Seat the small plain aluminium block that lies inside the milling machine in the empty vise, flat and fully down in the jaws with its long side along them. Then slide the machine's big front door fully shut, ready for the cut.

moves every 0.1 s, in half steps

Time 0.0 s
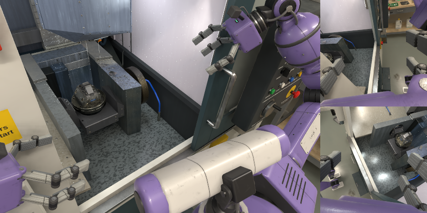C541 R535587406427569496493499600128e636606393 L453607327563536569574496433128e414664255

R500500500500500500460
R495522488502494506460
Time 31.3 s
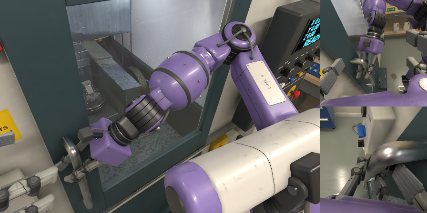C541 R450631331429567478469499595020e553571401 L451582306563535569575496434128e424639238

R495502488
R494502487496500501514
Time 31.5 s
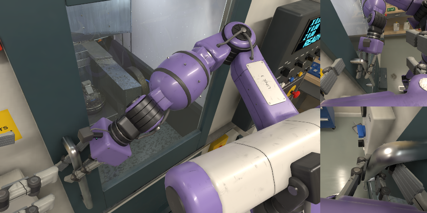C541 R450631331429567478469499595020e553571401 L451582306563535569575496434128e424639238

R494502484
hold
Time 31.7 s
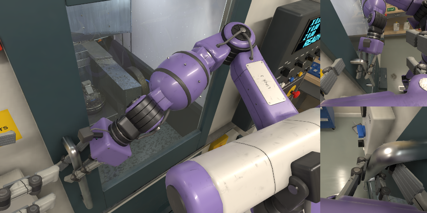C541 R450631331429567478469499595020e553571401 L451582307563535569575496434128e424639238

hold
hold
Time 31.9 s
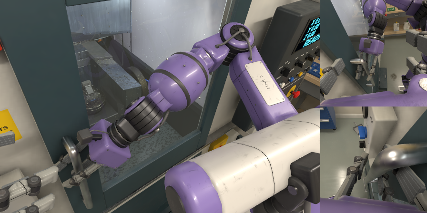C541 R450631329429567477469500595035e552571401 L451582306563535569575496434128e424639238

hold
R504500502
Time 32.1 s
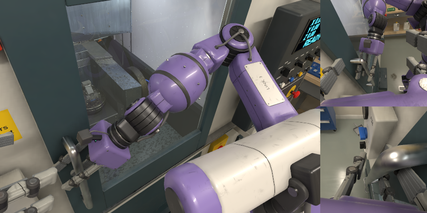C541 R450631329429566477469500595035e552572401 L451582306563535569575496434128e424639238

R532500512
R564500521
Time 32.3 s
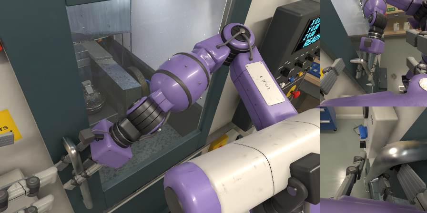C541 R452631330429566477469500595035e555572402 L450582306563535569575496434128e424639238

R581500525e579496521
R576500523e577498518
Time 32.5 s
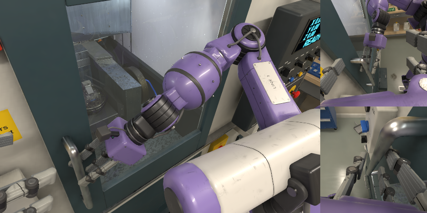C541 R461631333429566477469500595035e564572405 L451582306563535569575496434128e425640238

R544500514e544528520
Re508558525
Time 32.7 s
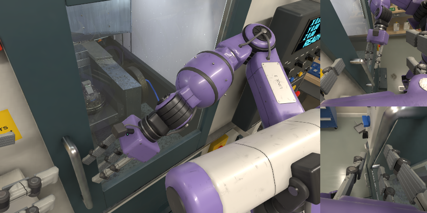C541 R467631335428566477469500595035e570574407 L451582306563535569575496434128e424640238

R497502500e491572524
Re486580523
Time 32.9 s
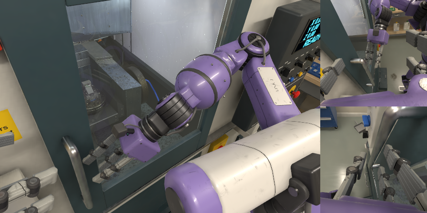C541 R467631334429566477469500595035e569582410 L450582306563535569575496434128e425639238

Re485582519
Re483586515
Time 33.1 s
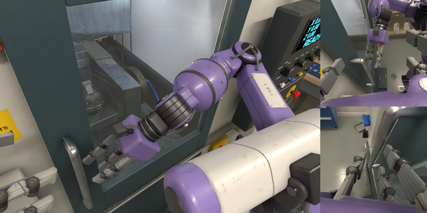C541 R467631335429567477469500595035e567591412 L451582306563535569575496434128e424640238

Re481586509
Re477590504
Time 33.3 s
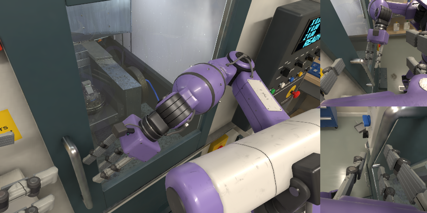C541 R467631335429566477469500595035e565600413 L451582306563535569575496434128e425639238

Re473592500
Re471590494
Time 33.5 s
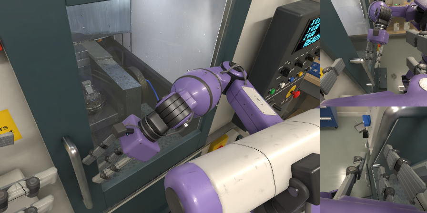C541 R467631335429566476469500595035e562610413 L450582306563535569575496434128e425639238

Re468592488
R500500500501500502500e466592479
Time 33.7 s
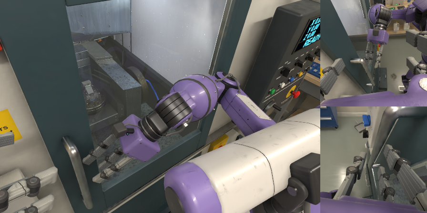C541 R467631335429566476469500595035e559620411 L451582306563535569575496434128e424639238

Re465592472
Re461590465
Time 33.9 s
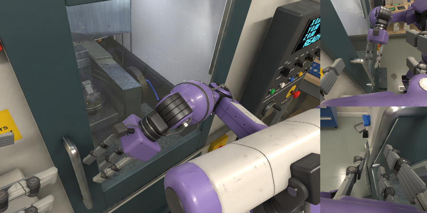C541 R467631335429566477469500595035e555630409 L451582306563535569575496434128e424639238

Re459586459
Re456584453
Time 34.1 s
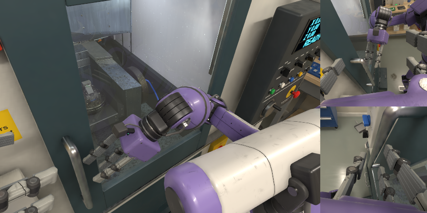C541 R467631335429566476469500595035e551640404 L451582306563535569575496434128e424639238

R511498498500502500529e469564458
R540496497e497530484
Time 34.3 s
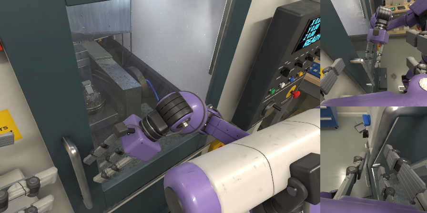C541 R468631335429566476469501595035e548648399 L450582306563535569575496434128e424639238

R554492495501504502500e512502505
R547494493e504502502
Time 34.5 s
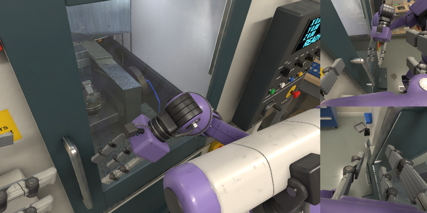C541 R474630334428566478470500596051e549649400 L450582306563535569575496434128e424640238

R535492491502502499500e456548450
R523496493500502497500e432578416
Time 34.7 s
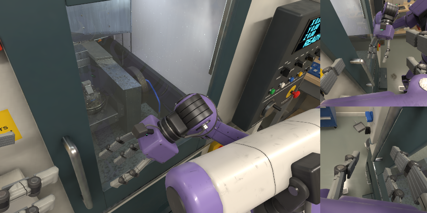C541 R478629334428566479471500596064e546653396 L451582306563535569575496434128e424639238

R510500494e457548442
Re484510482
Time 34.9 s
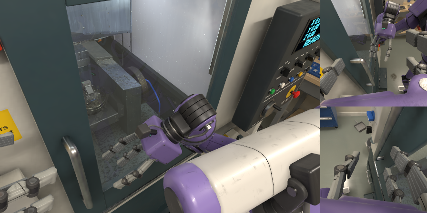C541 R480629333428566478472501596064e541660389 L450582306563535569575496434128e424639238

hold
hold
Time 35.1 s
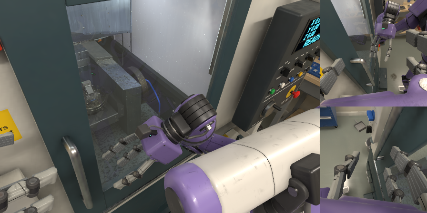C541 R480629333428566479472500596064e540660388 L451582306563535569575496434128e425639238

hold
hold
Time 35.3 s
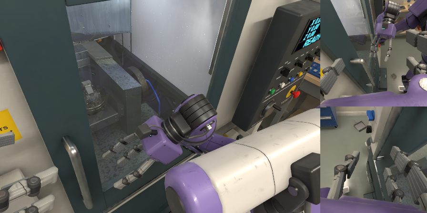C541 R480629333428566479472500596064e540660388 L451582306563535569575496434128e425639238

hold
hold
